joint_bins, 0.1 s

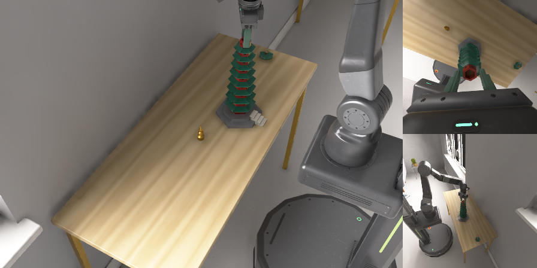R joints 7 21 91 0 68 -36, 469 -117 1037, 0 0 -100, 47 -88 0, 46. Torso joints 441. Base. Camera 59 966 1852, 31 -60 -74, -89 -47 0

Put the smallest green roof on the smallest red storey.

132 128 123 128 133 123 172 128 128 128 128
